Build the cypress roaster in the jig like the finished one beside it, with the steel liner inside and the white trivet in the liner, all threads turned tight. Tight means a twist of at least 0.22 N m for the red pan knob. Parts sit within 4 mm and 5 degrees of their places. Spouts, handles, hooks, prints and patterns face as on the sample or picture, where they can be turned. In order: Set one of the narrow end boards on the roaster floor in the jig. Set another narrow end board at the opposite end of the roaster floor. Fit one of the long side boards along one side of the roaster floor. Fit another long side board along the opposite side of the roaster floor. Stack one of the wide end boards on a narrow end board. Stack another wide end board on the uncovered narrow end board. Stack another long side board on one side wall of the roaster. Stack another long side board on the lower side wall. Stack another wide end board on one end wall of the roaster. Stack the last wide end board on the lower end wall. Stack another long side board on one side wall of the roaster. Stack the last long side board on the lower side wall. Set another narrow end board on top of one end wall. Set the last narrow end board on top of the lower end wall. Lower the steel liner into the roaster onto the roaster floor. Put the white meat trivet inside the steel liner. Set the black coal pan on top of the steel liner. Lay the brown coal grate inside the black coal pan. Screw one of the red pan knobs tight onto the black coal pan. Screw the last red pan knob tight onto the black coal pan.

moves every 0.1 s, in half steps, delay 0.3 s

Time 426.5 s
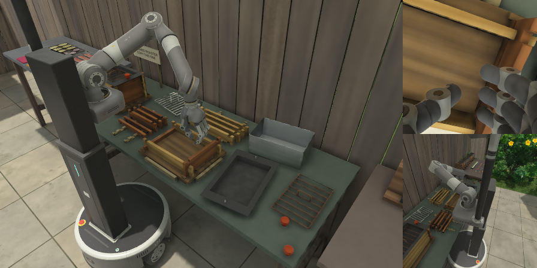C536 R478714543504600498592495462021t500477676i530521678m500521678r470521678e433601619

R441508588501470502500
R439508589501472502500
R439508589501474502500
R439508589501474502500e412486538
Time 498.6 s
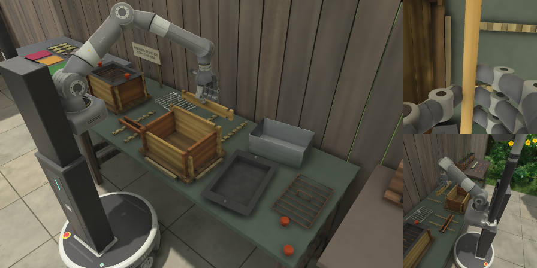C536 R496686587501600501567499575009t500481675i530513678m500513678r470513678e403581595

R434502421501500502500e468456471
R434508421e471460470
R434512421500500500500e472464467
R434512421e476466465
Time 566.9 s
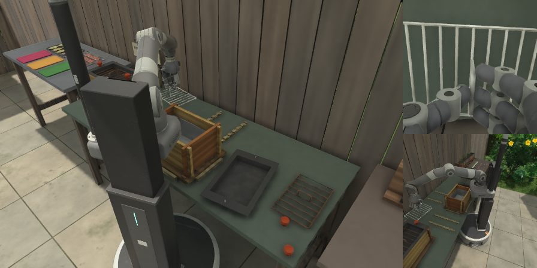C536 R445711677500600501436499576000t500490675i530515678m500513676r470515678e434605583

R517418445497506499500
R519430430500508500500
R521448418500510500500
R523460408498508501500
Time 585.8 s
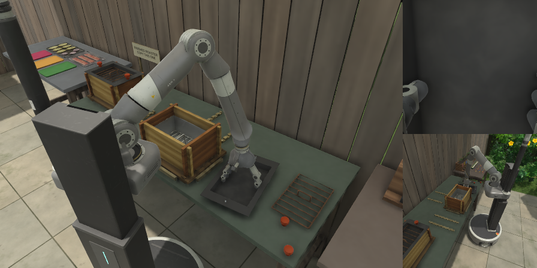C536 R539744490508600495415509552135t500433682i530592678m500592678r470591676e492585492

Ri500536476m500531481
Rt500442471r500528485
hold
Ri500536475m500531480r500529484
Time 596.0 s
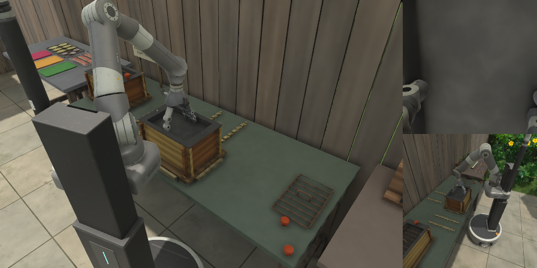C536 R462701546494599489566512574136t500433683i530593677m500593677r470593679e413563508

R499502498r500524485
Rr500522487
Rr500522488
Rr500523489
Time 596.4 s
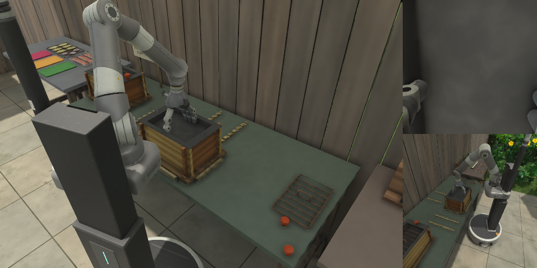C536 R462702546493599489566513574136t500433683i530593677m500593677r470590675e413564509

R500502500t500463486i500511494m500512493r500498499
R501502502t500486492i500494500m500493499r500483502e491506504
R502502504t500490494i500490501m500490501r500482503e492506506
R503502501t500494495i500487500m500487500r500489502e501504506
R504502503t500498497i500488500m500487500r500493501e504506507
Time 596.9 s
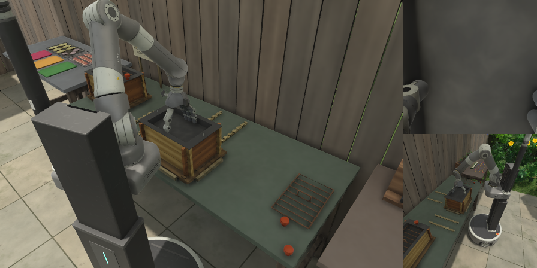C536 R462702547495599490566511575134t500431681i530588678m500588678r470583676e412564509

R504500503t500496499i500500501m500499500r500497501e504506507
R504498503t500506502i500495502m500495502r500491502e503504505
R504500503t500521502i500487502m500489502r500486501e503504505
R504502503t500530501i500482502m500483502r500483501e502504504
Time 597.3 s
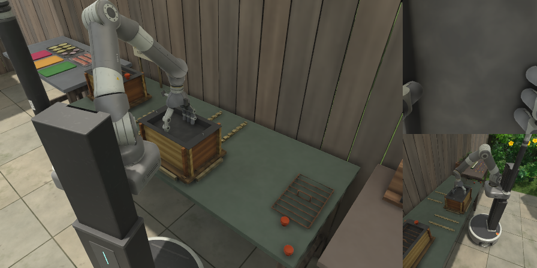C536 R463702547494599490566512575125t500426676i530576678m500574678r470571678e412565509

R501502502t500525499i500484501m500486501e500502504
Rt500512499i500488500m500491500r500497501e500502504
Rt500477498i500508498m500510498r500516499
Ri500513498
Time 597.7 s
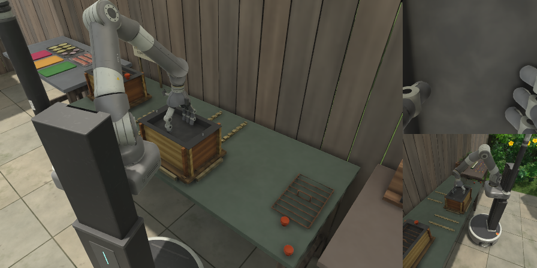C536 R464702548494599490566511574086t500450678i530563680m500560680r470554679e412565510

R500500500i500515497
Rt500491498i500510498r500504499
Ri500503499
hold
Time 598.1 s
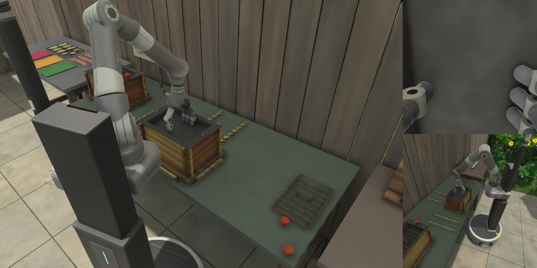C536 R463702548494599490566512575111t500433677i530569678m500568679r470568679e412565510

R501494502t500510500i500494500m500495500r500495500
R500476500t500513500i500487501m500488500r500488500
R500460500t500511500i500486501m500488500r500488500
R501450497i500487501m500488500r500488500
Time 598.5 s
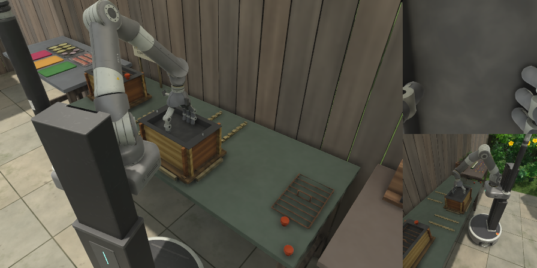C536 R463702548494599489566512574115t500430676i530571677m500569678r470569678e412565510

R505440497t500503500i500488500m500488500r500488500
R517428489t500503500i500489500m500488500r500488500
R536426478499500498500t500506500i500489500m500488500r500488500
R562446462502500499500t500509500i500488500m500488500r500488500
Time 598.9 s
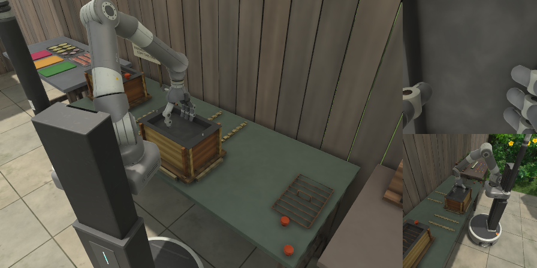C536 R464693548494599490566512575092t500440676i530556678m500555678r470555678e412560503

R579472452502500499500t500510500i500488500m500488500r500488500
R589498446t500511500i500488500m500488500r500488500e535500503
R589514446502500499500t500512500i500487500m500488500r500488500e534510519
R588526447t500512500i500487500m500488500r500488500e541514524
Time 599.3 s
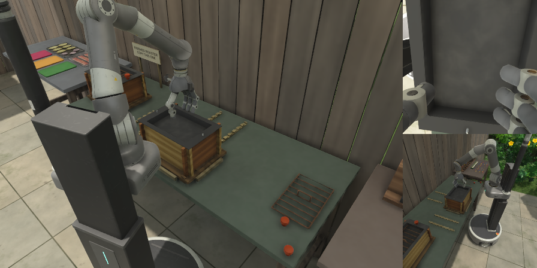C536 R474679542495599491566510575070t500447676i530542678m500540678r470540678e418554494

R586532448501500497500t500512500i500489500m500494500r500495500e549516527
R586534448501500497500t500513500i500494500m500494500r500495500e552518528
R585534451t500513500i500496500r500496500e556520526
R586534448503500496500t500502499i500498499m500498499r500498499e561522523
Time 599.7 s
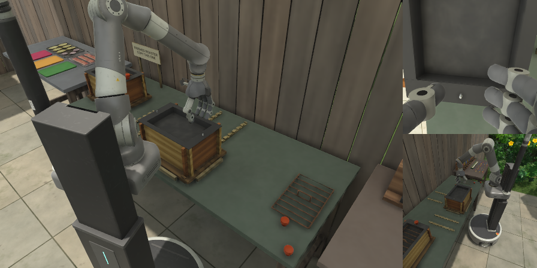C536 R496684528495600492566509575040t500461676i530525679m500525678r470525678e428556499

R588534447t500508497i500494498m500494498r500493498e564524520
R586532448t500506500i500500499m500499500r500499500e568526515
R584534449504498498500t500507499i500498500m500498500r500498500e572530511
R584534449t500512497i500495499m500495499r500495499
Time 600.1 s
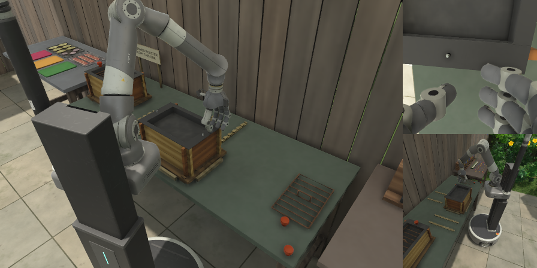C536 R512691519496600493566508575028t500470676i530521678m500522678r470522678e441562504

R586534448t500499501i500501501m500501501r500501501
R584534449503500496500t500498502i500503501m500503501
R586534448t500496502
R586532448r500502500
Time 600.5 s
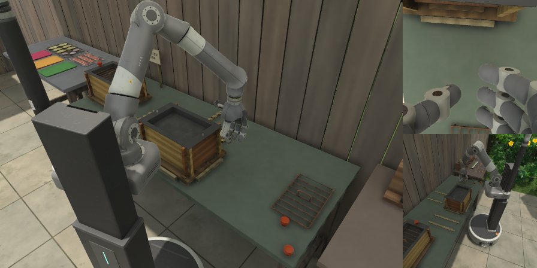C536 R531699507497600494565506576014t500480674i530517677m500517677r470518677e458569506

R584532449504500498500e574544487
R584534449
R586534448503500496500
R586534448
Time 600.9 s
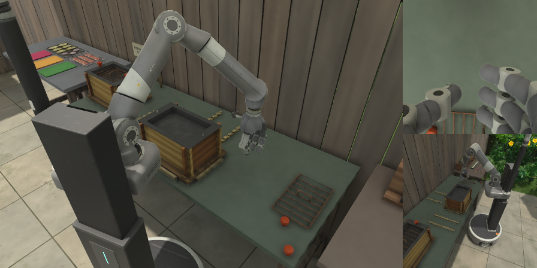C536 R550706496497600496565505576021t500477676i530521678m500521678r470521678e476578504

R584534449
R584534449503500496500
R585534451
R586536448e563568460
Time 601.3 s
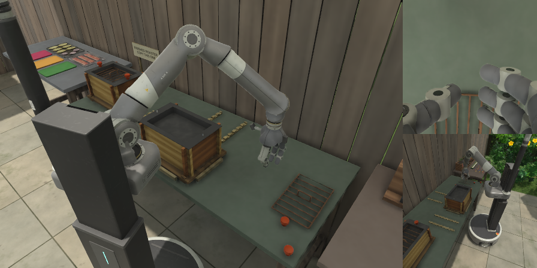C536 R571715483498600497565504576021t500477676i530521678m500521678r470521678e492590498

R585538451e559574457
R579542453503500496500e554576452
R569542459
R548538471503500496500
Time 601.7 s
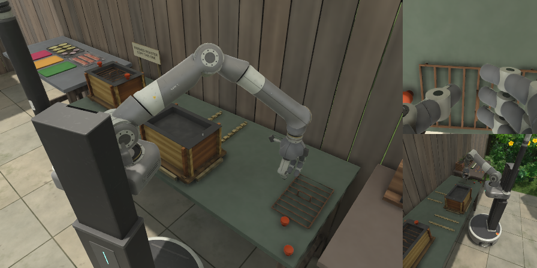C536 R587722473498600498565503576021t500477676i530521678m500521678r470521678e506605488

R530530485
R513516495
hold
hold
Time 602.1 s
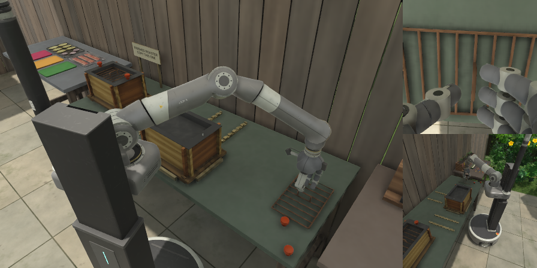C536 R601731465499600500565501576021t500477676i530521678m500521678r470521678e514619479

hold
hold
R498516501
R498532501
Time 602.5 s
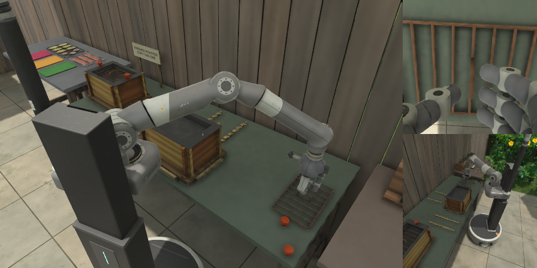C536 R602732464500600500565500576021t500477676i530521678m500521678r470521678e514619479

R498540501
R500534500
R497522499
hold
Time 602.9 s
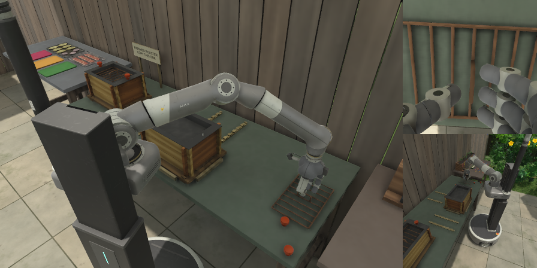C536 R602737465500600500565500576021t500477676i530521678m500521678r470521678e515623479

hold
hold
Rt500517497i500494500m500484494r500493500
hold
